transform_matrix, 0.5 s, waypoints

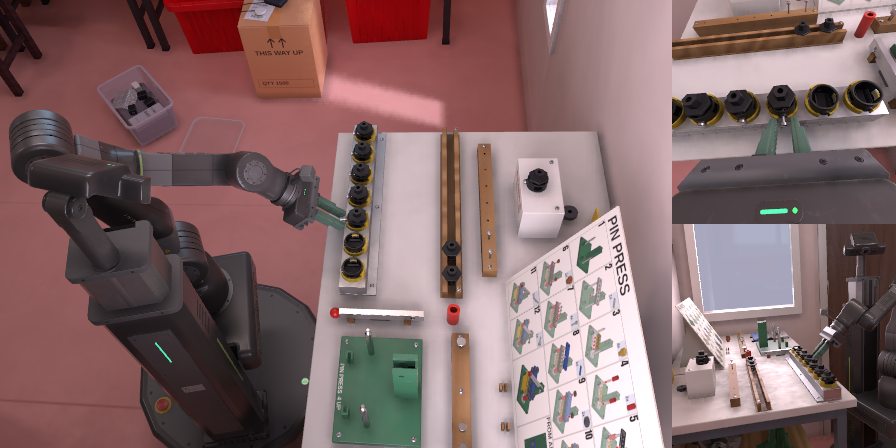R 21 -372 49, -15 -69 -71, -98 22 0, 19. Base. Camera -758 -384 1155, 57 1 -82, -13 -99 -11
matrix: -0.157 -0.975 -0.155 0.021 -0.690 0.220 -0.689 -0.372 0.707 -0.002 -0.708 0.049; gripper: 0.019
base: 0.000 0.000 0.000

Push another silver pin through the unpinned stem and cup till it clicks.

matrix: -0.157 -0.975 -0.156 0.024 -0.689 0.221 -0.690 -0.358 0.708 -0.001 -0.706 0.049; gripper: 0.016
